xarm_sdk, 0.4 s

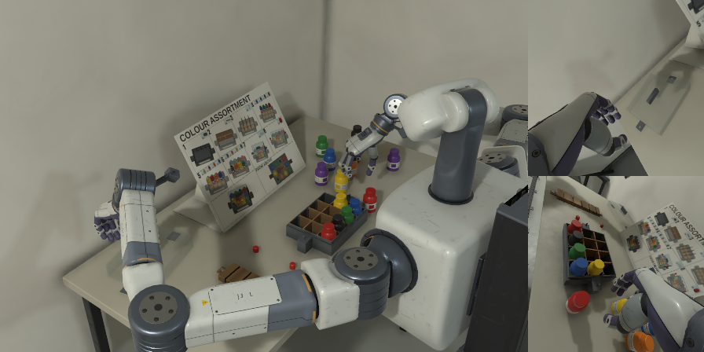R 512 -332 873, 0 -1 -100, 50 86 -1, 43, tips 15 18 125, 24 76 126, 7 75 125, -10 40 66, -21 39 59. L 616 370 971, 0 0 -100, -100 0 0, 30, tips 15 -24 124, 21 -69 126, 4 -69 125, -12 -70 122, -28 -72 109. Base. Camera -391 857 1833, 62 -56 -55, -68 -73 -2
right.set_servo_cartesian([511.6, -331.6, 873.0, -179.6, 0.0, 149.8])
right.set_gripper_position(378)
right.move_thumb(14.9, 17.9, 124.6)
right.move_index(24.2, 75.8, 125.6)
right.move_middle(6.7, 75.2, 125.0)
right.move_ring(-9.7, 40.4, 65.8)
right.move_little(-21.0, 39.0, 59.4)
left.set_servo_cartesian([615.5, 369.8, 971.5, 179.9, 0.0, -90.0])
left.set_gripper_position(268)
left.move_thumb(15.1, -24.0, 124.1)
left.move_index(21.0, -69.2, 125.5)
left.move_middle(4.1, -69.4, 124.9)
left.move_ring(-12.4, -69.6, 121.7)
left.move_little(-27.6, -72.3, 109.1)
base.move(0.0, 0.0, 0.0)

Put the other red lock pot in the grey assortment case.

right.set_servo_cartesian([466.8, -319.4, 883.8, -179.8, 0.0, 149.5])
right.move_thumb(14.9, 17.7, 124.6)
right.move_index(24.2, 75.9, 125.5)
right.move_ring(-9.8, 40.4, 65.5)
right.move_little(-21.6, 39.1, 58.9)
left.set_servo_cartesian([615.6, 369.8, 971.3, 179.9, 0.0, -90.0])
left.move_thumb(15.3, -23.9, 124.1)
left.move_index(20.9, -68.9, 125.7)
left.move_middle(4.1, -68.7, 125.4)
left.move_little(-27.4, -72.3, 109.1)
